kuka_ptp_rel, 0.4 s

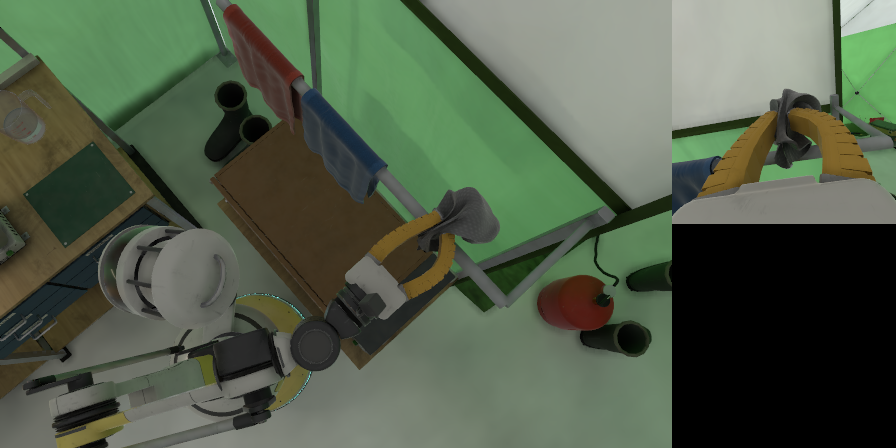R joints -21 -24 63 98 24 83, 453 279 1551, 70 71 6, 71 -70 1, 11. Torso joints 42. Camera 291 115 2287, 0 20 -98, 100 6 1

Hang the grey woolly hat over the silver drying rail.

PTP_REL {A1 0.75, A2 -4.33, A3 6.79, A4 10.74, A5 1.57, A6 -8.92}
GRIP(1.2)
